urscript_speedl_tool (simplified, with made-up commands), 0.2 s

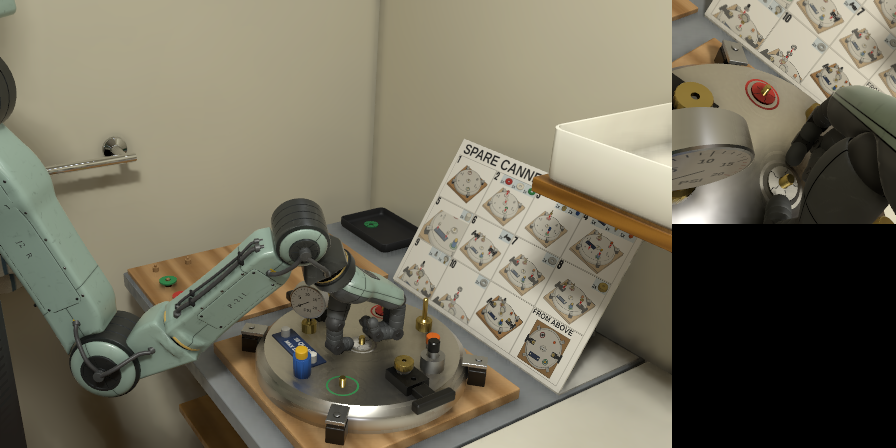R 57 642 972, 0 100 0, 84 -1 54, 19, tips 22 30 129, 23 83 131, 8 52 90, -14 49 80. Base. Camera 696, 1 41 91, 100 -3 0

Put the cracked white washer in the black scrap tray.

speedl(in_tool([0.000, 0.000, 0.000, 0.00, 0.00, 0.00]), a=5)
rq_move(222)
set_thumb([0.000, 0.020, 0.000])
set_index([0.003, -0.016, -0.001])
set_middle([0.000, 0.000, 0.000])
set_ring([0.000, 0.000, 0.000])
set_base([0.000, 0.000, 0.00])
